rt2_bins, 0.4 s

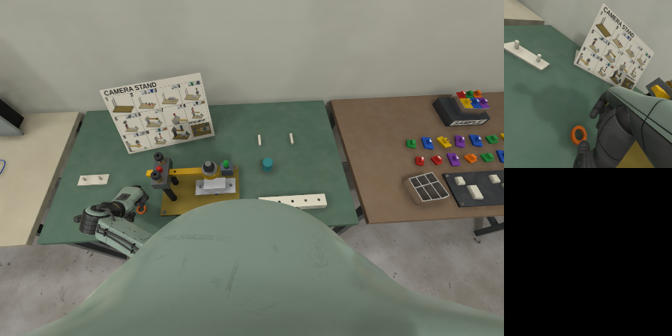R 446 440 45, 0 0 -100, 99 -17 0, 32, tips 21 21 132, 21 92 132, 8 52 90, -13 49 79. Base. Camera 96 -4 942, 49 -3 -87, -6 -100 0

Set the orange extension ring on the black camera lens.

0 129 127 102 128 128 128 185 128 128 128 128 128 128 128 128 128 128 128 128 128 128 128
